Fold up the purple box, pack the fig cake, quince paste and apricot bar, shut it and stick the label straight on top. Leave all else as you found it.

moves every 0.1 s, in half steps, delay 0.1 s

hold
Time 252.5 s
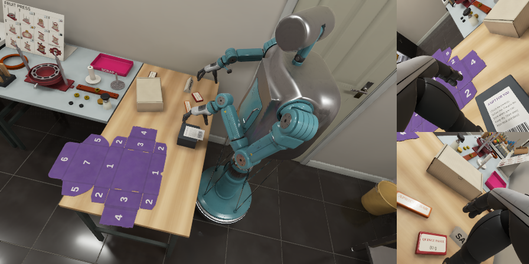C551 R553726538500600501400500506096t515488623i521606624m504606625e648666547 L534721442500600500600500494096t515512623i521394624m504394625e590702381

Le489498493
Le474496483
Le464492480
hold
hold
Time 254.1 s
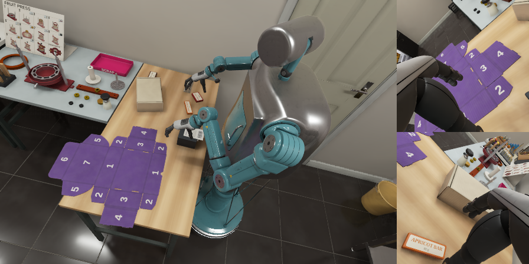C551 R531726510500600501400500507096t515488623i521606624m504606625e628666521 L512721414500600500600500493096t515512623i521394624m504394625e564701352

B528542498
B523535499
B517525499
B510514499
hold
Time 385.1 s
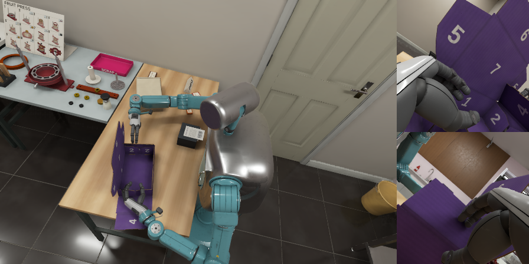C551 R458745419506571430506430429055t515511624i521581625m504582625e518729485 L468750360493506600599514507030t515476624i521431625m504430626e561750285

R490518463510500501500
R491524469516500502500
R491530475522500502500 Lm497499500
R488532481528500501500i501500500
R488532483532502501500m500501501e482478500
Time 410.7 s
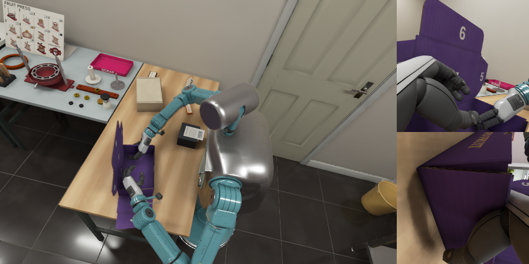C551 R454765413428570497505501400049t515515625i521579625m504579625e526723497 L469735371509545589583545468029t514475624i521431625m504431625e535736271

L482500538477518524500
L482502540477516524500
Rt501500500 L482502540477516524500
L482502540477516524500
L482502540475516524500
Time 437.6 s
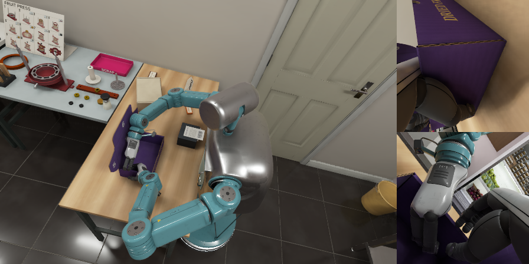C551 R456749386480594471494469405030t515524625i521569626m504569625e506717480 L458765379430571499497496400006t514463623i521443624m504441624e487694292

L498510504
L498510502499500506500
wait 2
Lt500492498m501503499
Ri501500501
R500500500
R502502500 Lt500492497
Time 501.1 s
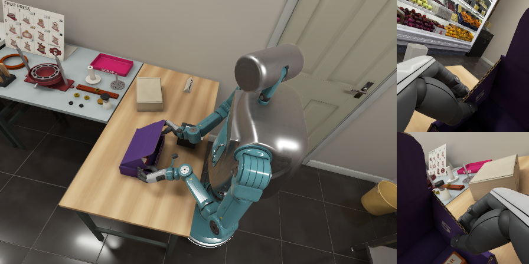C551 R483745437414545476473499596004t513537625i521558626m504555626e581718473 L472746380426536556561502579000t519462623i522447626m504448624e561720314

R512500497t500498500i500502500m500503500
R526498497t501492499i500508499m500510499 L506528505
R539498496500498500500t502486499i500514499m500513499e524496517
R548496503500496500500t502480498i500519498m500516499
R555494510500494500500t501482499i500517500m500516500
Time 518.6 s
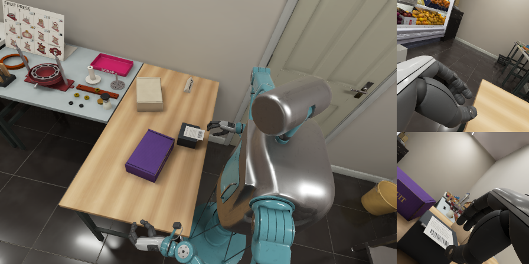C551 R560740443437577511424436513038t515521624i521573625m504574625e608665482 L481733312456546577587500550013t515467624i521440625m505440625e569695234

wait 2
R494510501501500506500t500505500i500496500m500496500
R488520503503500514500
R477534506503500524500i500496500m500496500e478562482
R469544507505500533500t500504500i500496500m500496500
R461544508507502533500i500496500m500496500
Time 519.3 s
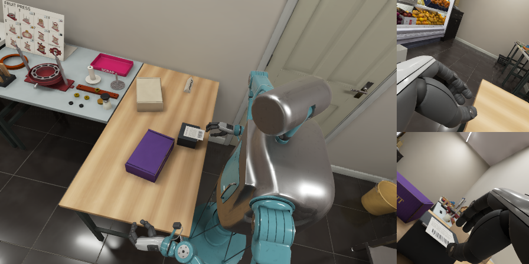C551 R557744444430570512431428512029t515525624i521569625m504570625e606672480 L481733312456546577587500550013t515467624i521440625m505440625e569695234

R461538506505502527500t500504500i500496500m500496500
R463524506504502517500t500504500i500496500m500496500
R469512507501500508500t500504500i500496500m500496500
R477504506t500504500i500495500m500496500
R488502501t500504500i500495500m500496500
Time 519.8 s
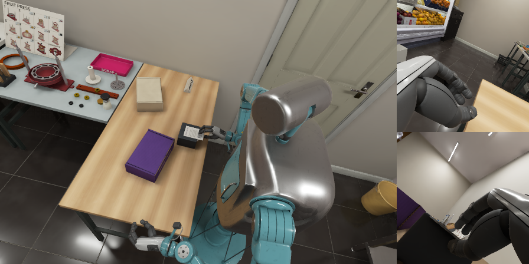C551 R547751446416553515448415509018t515531624i521563625m504564625e601686474 L481733312456546577587500550013t515467624i521440625m505440625e569695234

R496500500t500504500i500495500m500495500
Rt500504500i500495500m500495500
Rt500504500i500495500m500495500
Rt500504500i500495500m500495500
Rt500499500i500499500m500495500
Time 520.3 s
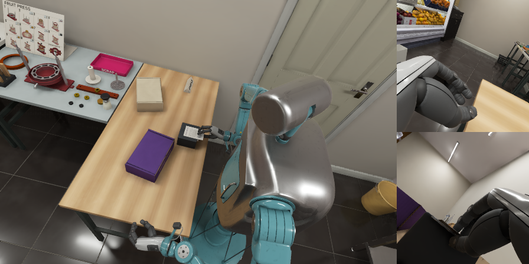C551 R546751446417553514448415509005t515536624i521556626m504557625e600686474 L481733312456546577587500550013t515467624i521440625m505440625e569695234

Rt500503499i500497499m500499500
Rt501509497i500494497m500499498
Rt501514495i499492496m500497497
hold
R500498500i499492497
R498492500m500496498
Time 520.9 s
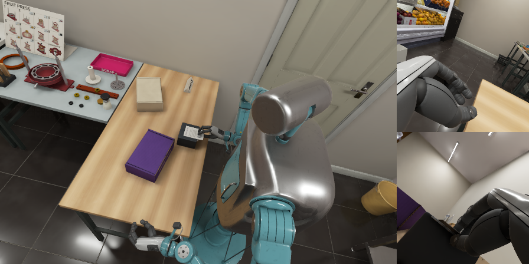C551 R546751446416553514448415509002t515538624i520554625m504556625e600686474 L481733312456546577587500550013t515467624i521440625m505440625e569695234

R498480502
R496468502
R496450502t501515495i500497499
R498430500t501514496i500499500m500500501
R506420499t501509497i500496498m500499500
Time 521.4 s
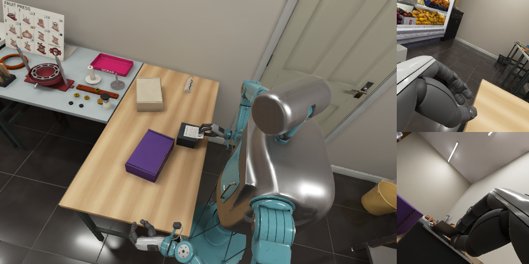C551 R545745446417553515448415509000t515539623i520550623m504552623e601682476 L481733312456546577587500550013t515467624i521440625m505440625e569695234

R514412497i500493497m501498499
R520418498t501508497m501497498
R521436496
R514460497
hold
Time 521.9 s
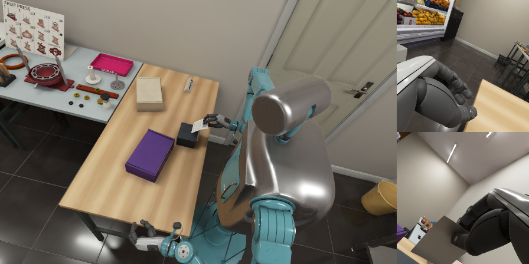C551 R548725446417554515447416510000t515540623i521550624m505553623e606665482 L481733312456545577587500550013t515467624i521440625m505440625e569695234

hold
hold
R500500500
R498500498
R485500490
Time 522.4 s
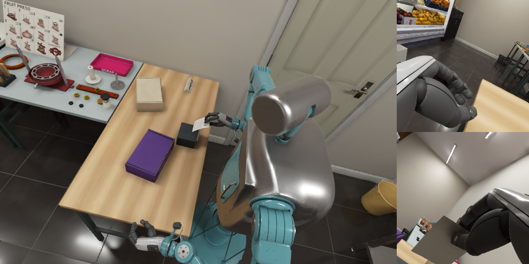C551 R549722446417553514448415509000t515540623i521550624m505553623e607664483 L481733312456546577587500550013t515467624i521440625m505440625e569695234

R464502480500502500500
R437504467500504500500
R418504453500506500500e459554488
R407504448500506500500
R403504446500506498500
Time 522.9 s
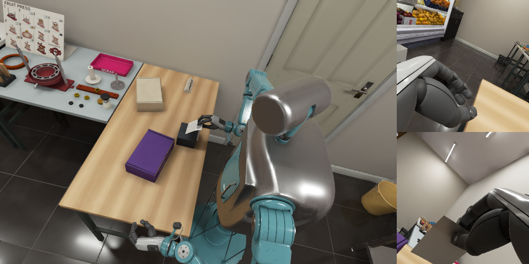C551 R537723439417553517448415511000t515540623i521550624m505553623e602671481 L481733312456546577587500550013t515467624i521440625m505440625e569695234

R403504446500506500500
R403504444500506500500
R403504446500506500500e430556458
R403504446500504500500
R405504446500504500500
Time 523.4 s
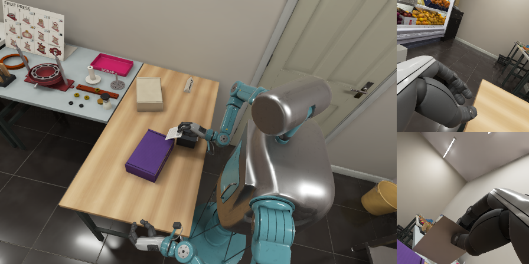C551 R512725425418553522449415514000t515540623i521550624m505553623e586688472 L481733312456546577587500550013t515467624i521440625m505440625e569695234

R405504446500506498500
R405504446500506498500e428534440
R411502448500506500500e430526438
R430502458t502508498i499492497m500497499
R453502473
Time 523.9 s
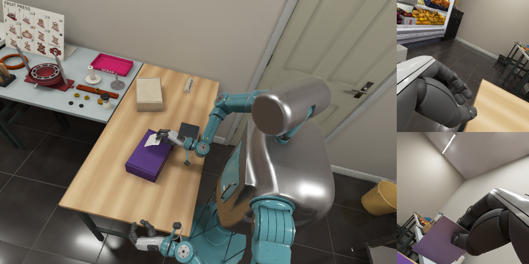C551 R486726411419553527450415516000t515540623i521550624m505553623e568698457 L481733312456546577587500550013t515467624i521440625m505440625e569695234

R477500488
hold
hold
R500500500500502500500
hold
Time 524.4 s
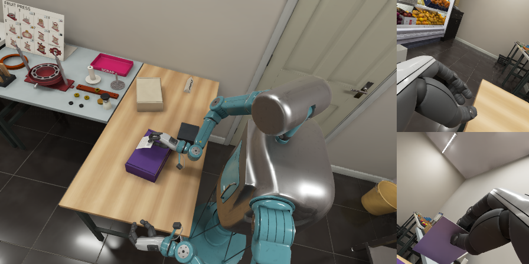C551 R480726408419553527450415516000t516539624i521550624m505552624e563700452 L481733312456546577587500550013t515467624i521440625m505440625e569695234

hold
R500504500500498500500
R500510500
R500518500
R500524498
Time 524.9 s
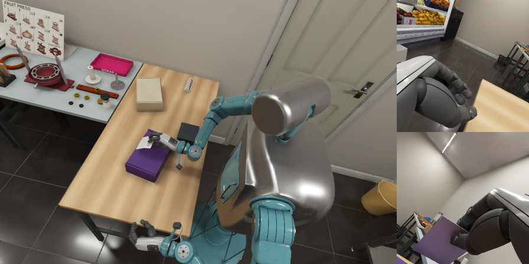C551 R480727408420553527450415516000t516539624i521550624m505552624e563700452 L481733312456546577587500550013t515467624i521440625m505440625e569695234

R504528498
R508530497
R515530495
R519528494498500498500
R521530494
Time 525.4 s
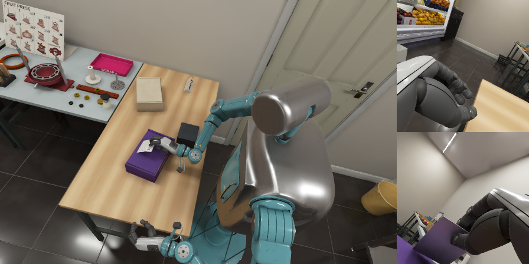C551 R481734407420553527450415516000t516539624i521550624m505552624e565703450 L481733312456546577587500550013t515467624i521440625m505440625e569695234

R519530494498500496500e505506494
R515530494499500494500
R513526495497500492500
R510524497497500490500
R508520497497500492500
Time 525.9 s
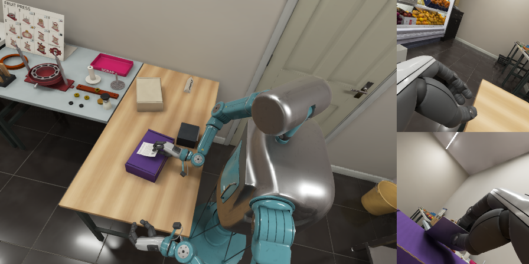C551 R486742405422557526446418518000t516539624i521550624m505552624e567705448 L481733312456546577587500550013t515467624i521440625m505440625e569695234

R504516498499500494500
R502512498498500496500
hold
hold
hold
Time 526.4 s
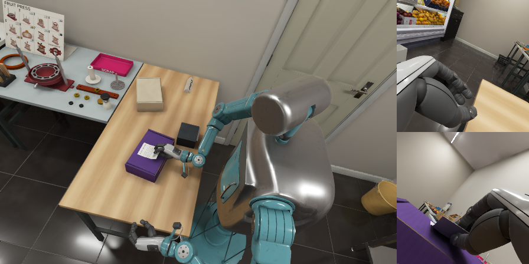C551 R487746405425561525442421519000t516539624i521550624m505552624e568706447 L481733312456546577587500550013t515467624i521440625m505440625e569695234

R496496504495500485500t501504498i500496498m500498499
R489494505491500473500t501500500i500499500m500499500
R485492505489500467500t500499500i500501500m500501500
R485494505490500465500t500499500i500502500m500502500e482476522
R488496503488498463500t500498500i500503500m500503500e480474520
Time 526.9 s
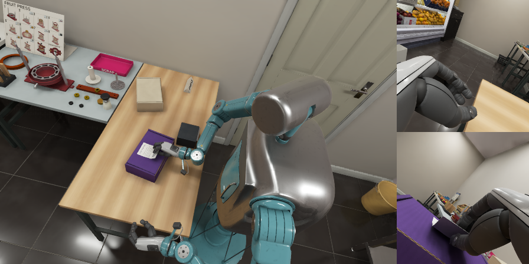C551 R486745405436573522430432523000t516538624i521550624m505552624e567703450 L481733312456546577587500550013t515467624i521440625m505440625e569695234

R487498505488500465500t500497500i500503500m500504500e480474516
R488498503488500465500t500490500i500511501m500510501
R487500505488500463500t500483500i500517501m500515501
R490502503488498465500t499478499i500518501m500516501
R490502503489500467500t500480499i500513501
